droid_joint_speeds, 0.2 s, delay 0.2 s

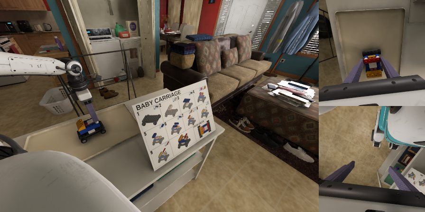R joints 113 52 -70 136 -51 104 -88, 242 -185 285, 0 0 -100, 0 100 0, 128. L joints 18 112 -40 96 -71 69 -24, 308 593 114, 0 0 -100, -27 -96 0, 63. Torso joints 328. Base. Head 35 38. Camera 140 49 530, 65 45 -61, 57 -82 0

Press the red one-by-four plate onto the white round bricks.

[0.00, 0.00, 0.00, 0.00, 0.00, 0.00, 0.00, 0.00, 0.00, -0.01, 0.01, -0.01, 0.00, 0.01, 0.00, 0.40, 0.001, 0.000, 0.000, 0.00, 0.00, 0.00]
